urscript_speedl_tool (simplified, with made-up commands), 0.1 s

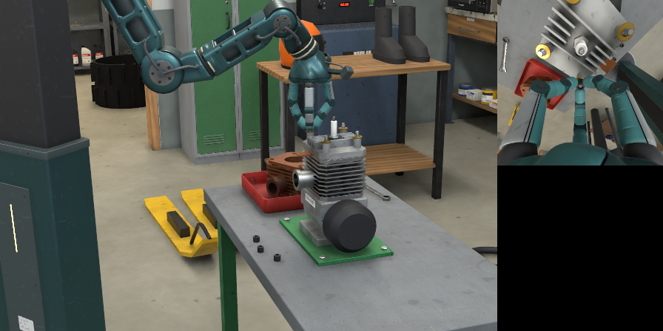R 124 405 1601, 0 100 0, -92 0 -39, 11, tips 0 -13 151, 12 7 151, -12 7 152. Base. Camera 664, -1 30 95, 100 3 0

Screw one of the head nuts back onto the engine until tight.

speedl(in_tool([0.004, 0.004, -0.004, 0.02, 0.04, -1.96]), a=5)
rq_move(234)
set_thumb([0.000, 0.000, 0.000])
set_index([0.000, 0.000, 0.000])
set_middle([-0.010, 0.006, 0.006])
set_base([0.000, 0.000, 0.00])
